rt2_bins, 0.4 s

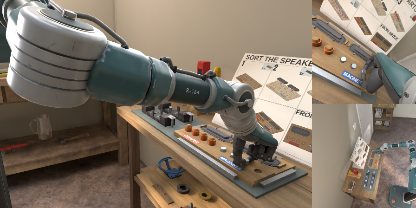R 510 -456 22, 3 5 -100, 100 1 3, 4, tips 17 33 106, 18 59 109, 7 45 63, -10 43 56, -22 41 51. Base. Camera 58 -802 334, 46 84 -28, 88 -48 0

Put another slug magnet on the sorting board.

0 128 128 128 128 128 128 231 128 124 129 127 133 129 128 128 128 128 128 128 128 128 128 128 128 128
